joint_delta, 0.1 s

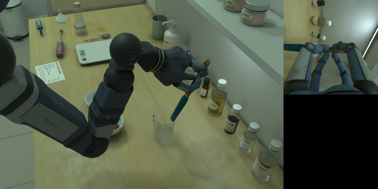R joints -9 22 142 0 -108 41, 470 71 265, 82 12 -56, 51 -59 62, 17, tips 0 -17 145, 17 -2 144, -2 16 144, -16 1 144. Torso joints 283. Base. Camera 137 -450 723, 24 71 -66, 95 -31 0

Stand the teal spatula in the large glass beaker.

R468486521503534511485t500502499i496502498m501496498r504499498 B500500500
